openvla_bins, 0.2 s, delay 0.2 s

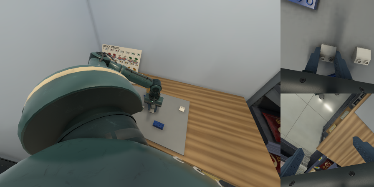R 326 144 117, 0 73 69, -50 -60 63, 110. L 83 110 681, 0 72 69, -93 -26 27, 30. Base. Head 60 43. Camera 573, 0 -73 -69

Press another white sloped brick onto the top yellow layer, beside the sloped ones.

128 128 128 128 128 128 255 127 104 114 128 119 119 1 128 128 128 128 128
